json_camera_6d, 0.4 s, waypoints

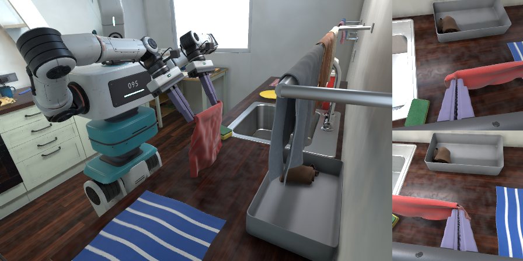R -21 -45 774, 54 81 22, -50 52 -69, 2. L 73 -115 909, 38 92 4, -58 28 -77, 2. Base. Camera 1444, -6 -90 -44
{"right": {"position": [-0.021, -0.045, 0.774], "rotation": [0.678, -0.257, -0.689, -0.502, 0.522, -0.689], "gripper": 0.002}, "left": {"position": [0.073, -0.115, 0.909], "rotation": [0.717, -0.271, -0.642, -0.581, 0.276, -0.766], "gripper": 0.002}, "base": [0.000, 0.000, 0.000]}

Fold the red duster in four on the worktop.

{"right": {"position": [0.007, -0.001, 0.776], "rotation": [0.703, -0.211, -0.680, -0.506, 0.523, -0.686], "gripper": 0.000}, "left": {"position": [0.101, -0.073, 0.913], "rotation": [0.734, -0.235, -0.637, -0.577, 0.279, -0.768], "gripper": 0.000}, "base": [0.000, 0.000, 0.000]}
